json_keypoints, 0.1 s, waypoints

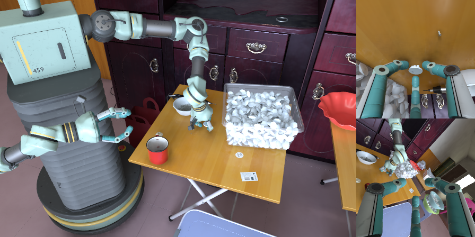R 418 177 853, -3 100 -9, 98 5 20, 46, tips 0 -31 146, 26 15 147, -26 15 147. L 264 552 570, -20 33 -92, -48 -85 -20, 35, tips 0 25 146, 21 -12 146, -23 -13 147. Camera 1108 68 1410, -71 29 -64, 41 91 -3
{"right": {"points": [421.3, 57.2, 864.5, 385.6, 175.1, 846.8, 449.9, 178.2, 860.1], "thumb": [0.0, -31.3, 146.3], "index": [26.5, 15.4, 146.7], "middle": [-26.4, 15.4, 146.5]}, "left": {"points": [287.2, 512.3, 680.6, 250.5, 528.4, 564.2, 276.8, 575.0, 575.2], "thumb": [0.0, 24.5, 145.8], "index": [21.2, -12.4, 145.9], "middle": [-23.3, -13.4, 146.6]}}

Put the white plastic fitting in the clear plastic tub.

{"right": {"points": [422.3, 57.3, 864.3, 385.7, 174.9, 846.8, 449.6, 178.6, 860.1], "thumb": [0.0, -30.8, 147.2], "index": [26.6, 15.5, 146.7], "middle": [-27.0, 15.4, 147.2]}, "left": {"points": [287.0, 512.4, 680.5, 247.7, 523.7, 563.0, 279.4, 580.0, 576.2], "thumb": [0.0, 32.3, 146.7], "index": [25.3, -14.8, 145.9], "middle": [-26.5, -15.3, 146.5]}}
